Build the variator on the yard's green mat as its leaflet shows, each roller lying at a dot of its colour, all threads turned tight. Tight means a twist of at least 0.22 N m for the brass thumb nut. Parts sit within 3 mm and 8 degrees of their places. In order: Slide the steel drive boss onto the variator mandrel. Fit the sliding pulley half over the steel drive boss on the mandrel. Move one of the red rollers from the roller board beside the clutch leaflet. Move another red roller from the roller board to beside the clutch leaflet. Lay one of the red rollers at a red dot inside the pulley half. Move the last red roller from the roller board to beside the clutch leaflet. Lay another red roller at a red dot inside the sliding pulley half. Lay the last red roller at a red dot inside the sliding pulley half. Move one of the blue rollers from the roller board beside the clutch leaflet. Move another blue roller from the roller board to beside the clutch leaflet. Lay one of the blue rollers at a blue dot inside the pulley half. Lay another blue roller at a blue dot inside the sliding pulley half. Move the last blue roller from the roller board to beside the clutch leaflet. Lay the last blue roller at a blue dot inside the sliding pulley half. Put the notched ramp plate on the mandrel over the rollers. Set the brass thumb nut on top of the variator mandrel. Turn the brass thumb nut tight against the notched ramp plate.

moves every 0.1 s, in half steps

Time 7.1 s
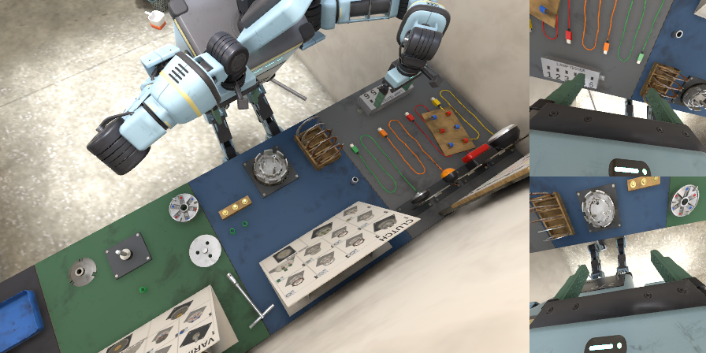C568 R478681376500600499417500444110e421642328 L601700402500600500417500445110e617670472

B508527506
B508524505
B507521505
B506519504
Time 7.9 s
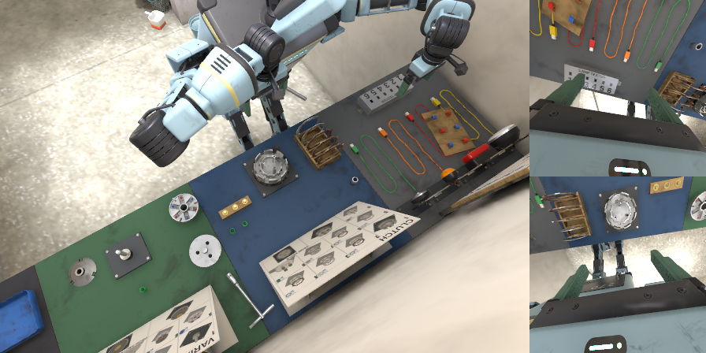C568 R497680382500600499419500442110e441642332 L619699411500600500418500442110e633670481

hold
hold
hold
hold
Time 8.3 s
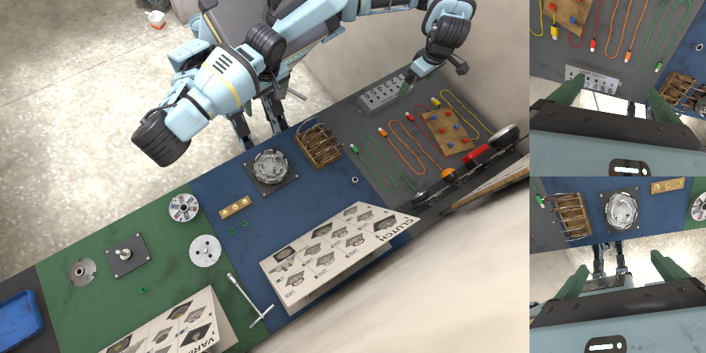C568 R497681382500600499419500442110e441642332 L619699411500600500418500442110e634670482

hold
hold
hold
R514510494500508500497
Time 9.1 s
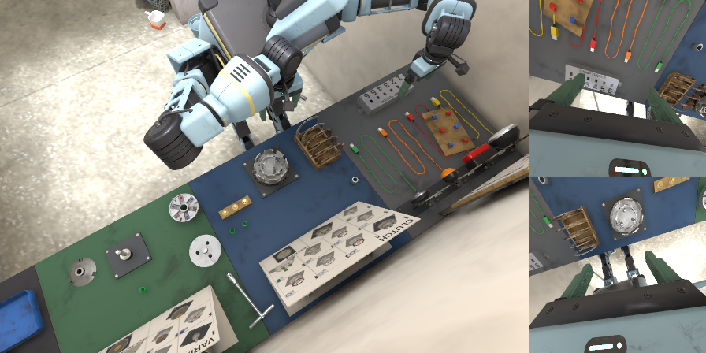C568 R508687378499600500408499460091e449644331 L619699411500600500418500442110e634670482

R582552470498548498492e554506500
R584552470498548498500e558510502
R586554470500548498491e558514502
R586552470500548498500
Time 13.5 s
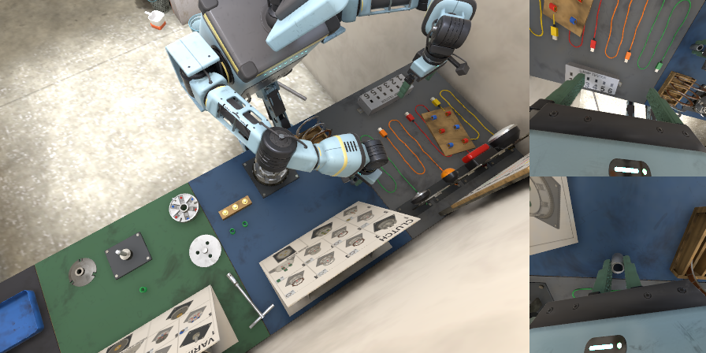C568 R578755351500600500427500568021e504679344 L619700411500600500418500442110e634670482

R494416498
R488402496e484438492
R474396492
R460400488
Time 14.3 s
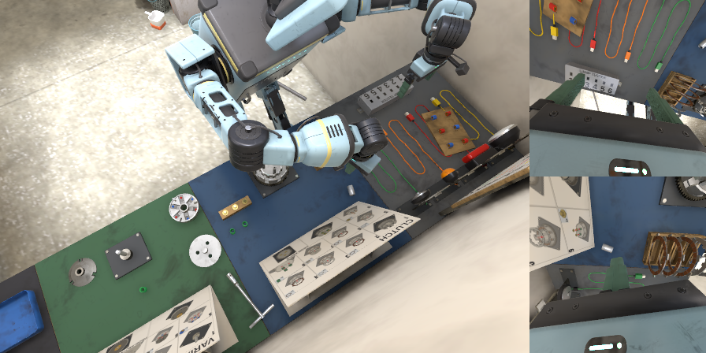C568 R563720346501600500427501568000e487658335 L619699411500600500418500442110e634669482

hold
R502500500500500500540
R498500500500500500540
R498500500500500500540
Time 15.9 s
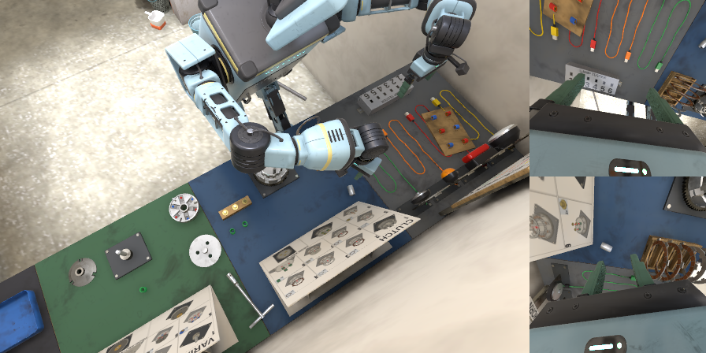C568 R565723345500600503417498555045e488660335 L619699411500600500418500442110e634669482

R524534490510448500500
R526536490512444498500
R524538490512442498497
R524544492510444496500
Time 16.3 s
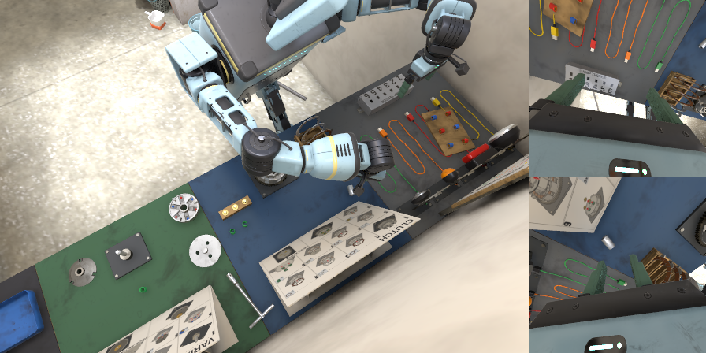C568 R570730343498599510402496520042e494669337 L619699411500600500418500442110e634669482

R524550492510444496500
R522560494510452496500
R516568494508462496500
R508560496504478496500
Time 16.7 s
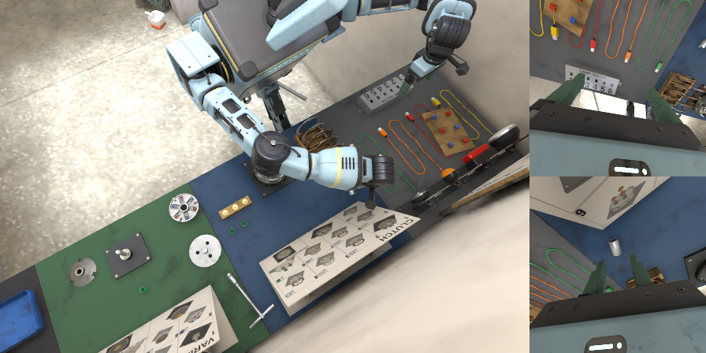C568 R575745342496598517402499482042e501680341 L619699411500600500418500442110e634669482

R504540500500492498500
R500520500
R500506500
hold
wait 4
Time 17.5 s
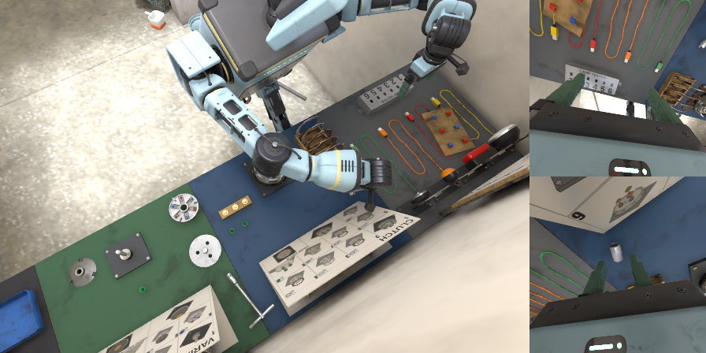C568 R575749342496599517402500480042e502683342 L619699411500600500418500442110e634669482

R500518504
R500538510
R500544510500498500500
R500538506
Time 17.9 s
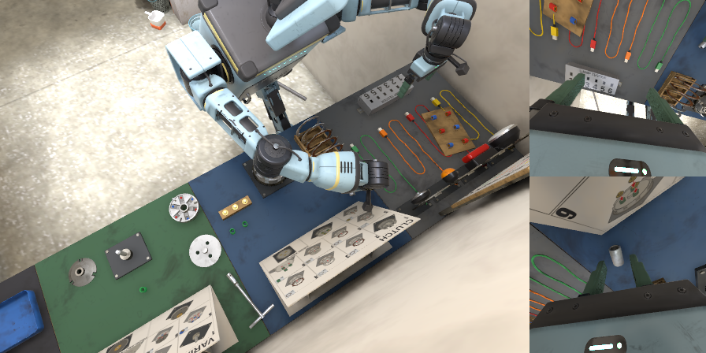C568 R575754343496598517402500480042e502687342 L619699411500600500418500442110e634669482

R500532504
R500526502
R500514500
hold
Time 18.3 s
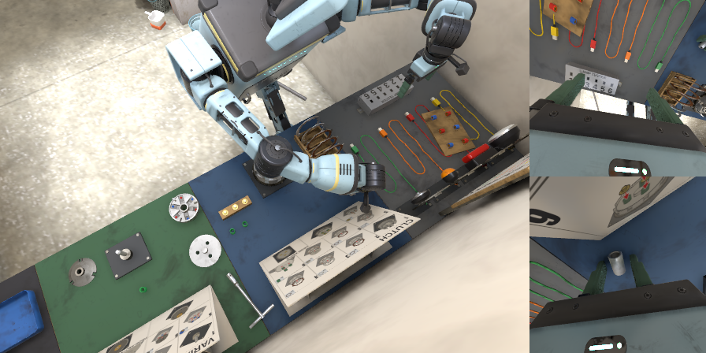C568 R575760344496598517402500479042e503690343 L619699411500600500418500442110e634669482

hold
R500500500500500500460
R500500500500500500460
R500500500500500500464
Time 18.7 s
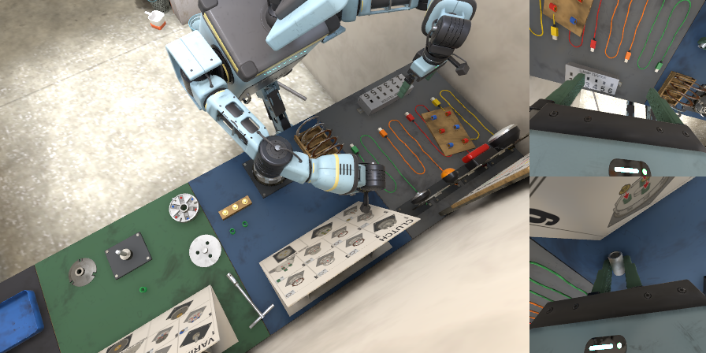C568 R575760344496599517402500479021e503690343 L619699411500600500418500442110e634669482

hold
hold
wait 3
R500476498
R494452496500504500500
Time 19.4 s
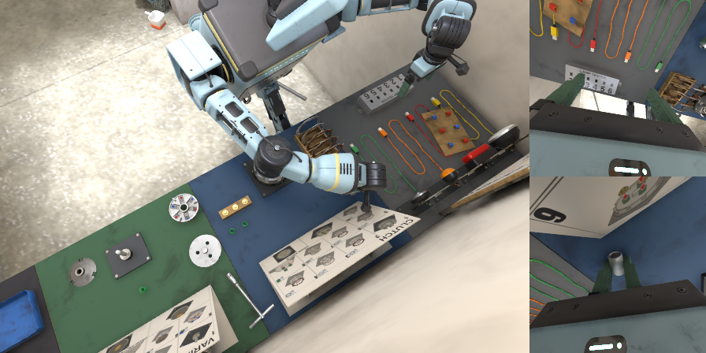C568 R575757343497599517402500480021e502689343 L619699411500600500418500442110e634670482

R470446486500518500500e460456464
R444456476498534500500
R422474466496548500500
R410492462498556500500
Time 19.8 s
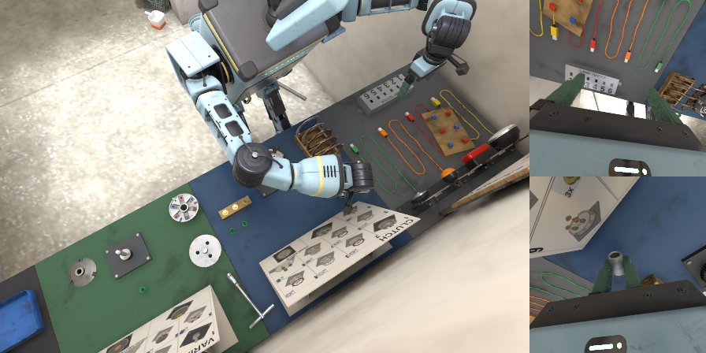C568 R561749338502599515400500509021e488680333 L619699411500600500418500442110e634670482

R404500460498560500500
R404500460498560500500
R404498458500560500500
R404500458502558498500
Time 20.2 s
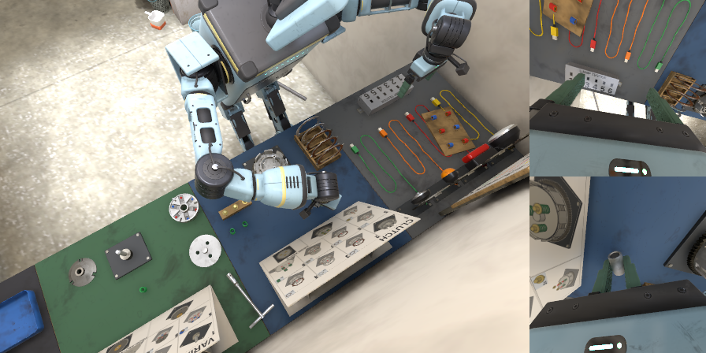C568 R540749329508599512415501552021e464677324 L619699411500600500418500442110e634670482

R404500460502558498500e392490488
R406502462502558498500e400492496
R418514466504550498500e414502502
R434528470502542498500
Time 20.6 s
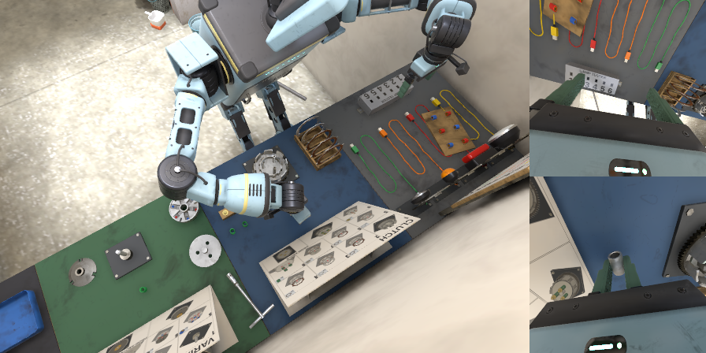C568 R521751320515598509443501582021e441676322 L619699411500600500418500442110e634670482

R462544484502524500500
R488546496
R498536500
R502522500498500500513
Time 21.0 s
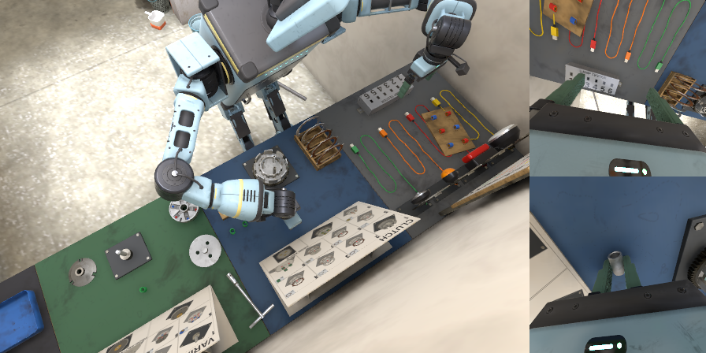C568 R518760319515598509448500586022e437680323 L620699411500600500418500442110e634670481

R500510500
hold
hold
hold
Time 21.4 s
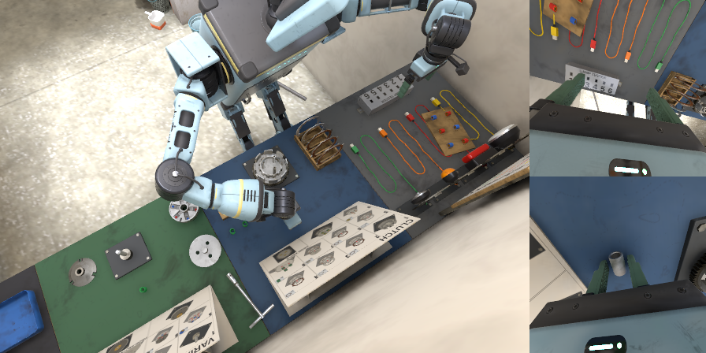C568 R518761319515598508449501586034e438681323 L619699411500600500418500442110e634670481

hold
hold
R500498500492500518500
R500498500480500536500
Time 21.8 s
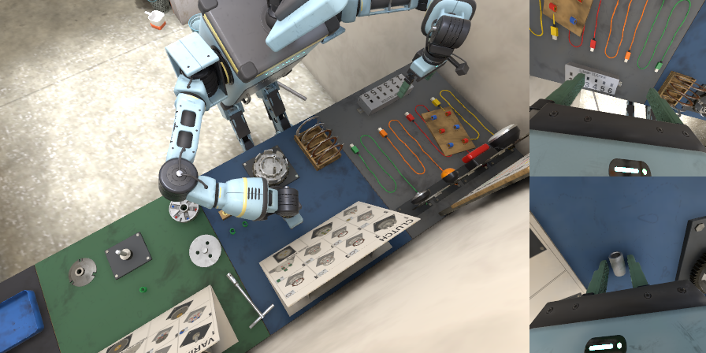C568 R518760319506600504448500586034e440680322 L619699411500600500418500442110e634670481

R500496500472500546500e596466500
R500494498470500552500
R500494498468500554500
R500498502468500554500
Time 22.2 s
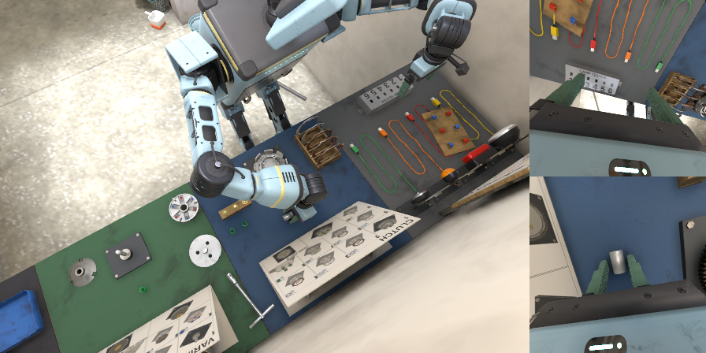C568 R517760319468593481448500586034e463675324 L619700411500600500418500442110e634669482

R502494502474500544500
R502496502482500530500
R500498500490500516500
hold
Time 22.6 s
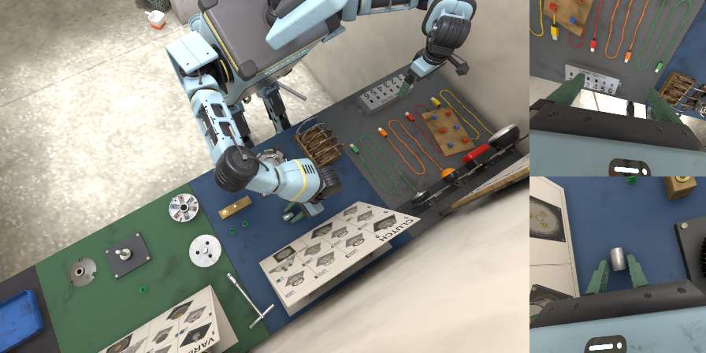C568 R518759319451582471449500586034e478676328 L619699411500600500418500442110e634669482

hold
hold
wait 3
R496504500
R492506500500500500466
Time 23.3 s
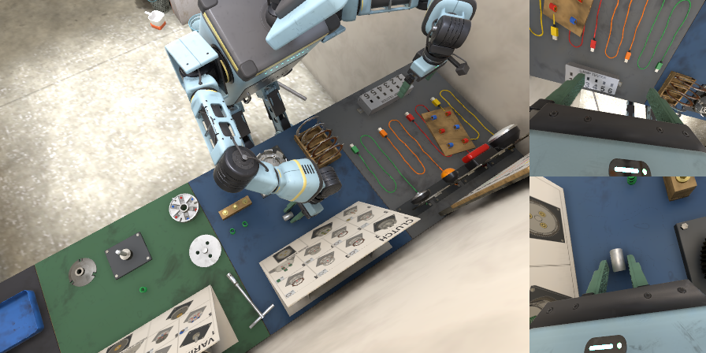C568 R517760319451582471449500586033e478676328 L619699411500600500418500442110e634669482

R492504500
hold
hold
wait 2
R496474496
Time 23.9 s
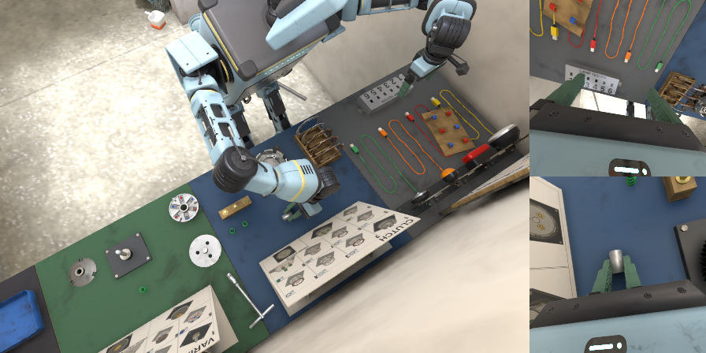C568 R516760319451582471449500586021e478676328 L619699411500600500418500442110e634669482

R490446492
R484422490498500498500
R474410488496504498500
R456408482488512492500
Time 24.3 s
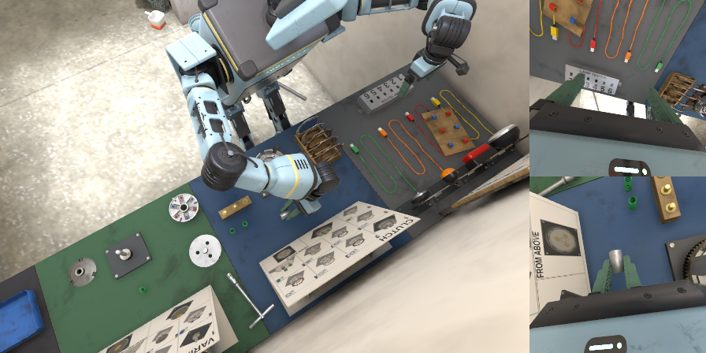C568 R513744317452582470449502586021e470666326 L619699411500600500418500442110e634669482

R436422480480518484500e414438496
R416444480470526476500e394450498
R404466480466534470500
R398480478464538466500
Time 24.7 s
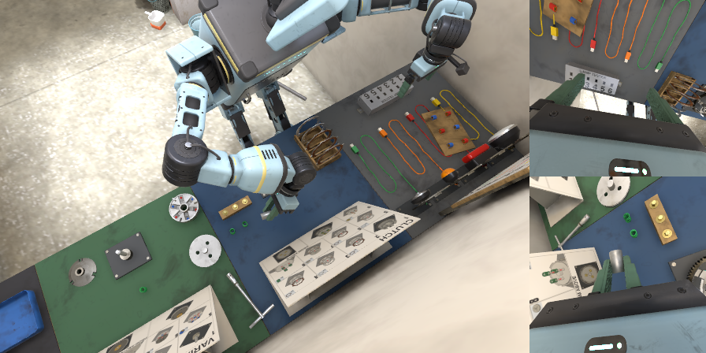C568 R495731312460583461469528591021e447656326 L619699411500600500418500442110e634670482

R396490480462540462500
R398492480464538460500
R396492480466538458500
R398492482468538458500
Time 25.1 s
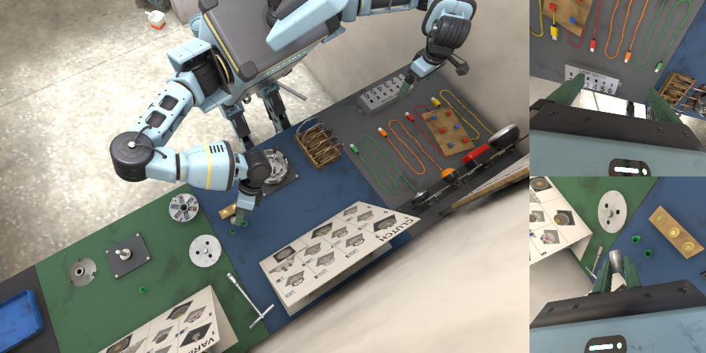C568 R473729308473581449510555583021e414662332 L619699411500600500418500442110e634670482

R400492484470536458500
R406494486474534458500
R410494486478532460500
R410494484478530458500e400586618
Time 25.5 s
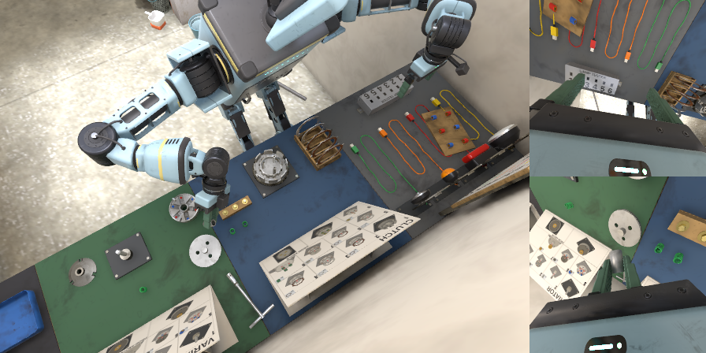C568 R452727304484577438549560563021e385680351 L619699411500600500418500442110e634670482

R404494484478532454500e412574636
R396492484478534452500
R394490484478532448500
R396490484478530446500e475572646
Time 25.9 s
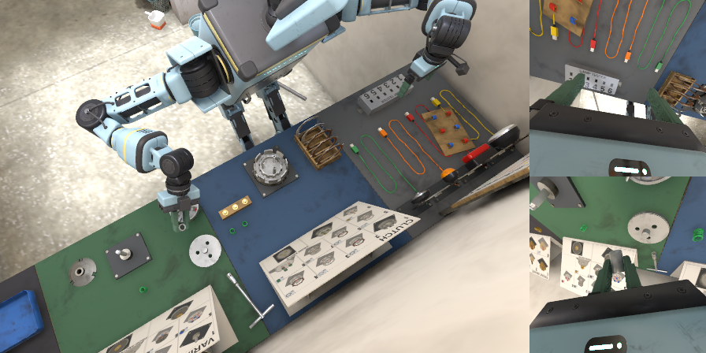C568 R430725300496570429582543538021e369696382 L619699411500600500418500442110e634670482

R396490484480530444500e496572628
R396496484484528446500e506562610
R398506484488522454500e504524584
R400518484490516466500e502502562
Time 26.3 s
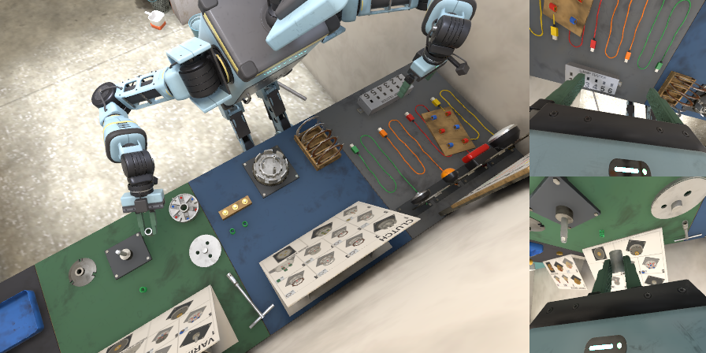C568 R408724296507560421598509516021e369707407 L619699411500600500418500442110e634670482

R408532486494508482500e502500542
R424536490498504492500
R446530494
R468518496
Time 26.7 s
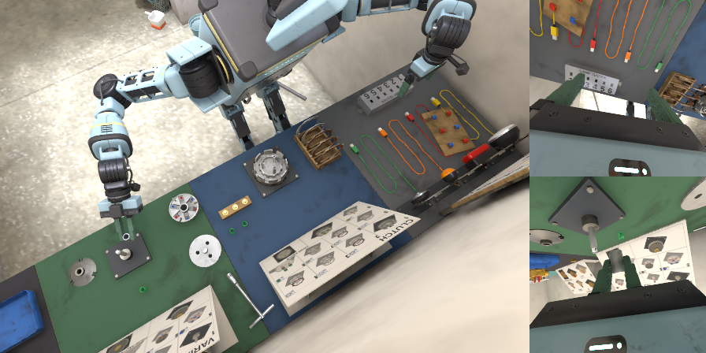C568 R392731294509557419599500511021e369707413 L619699411500600500418500442110e634670482

R488508498
hold
hold
hold
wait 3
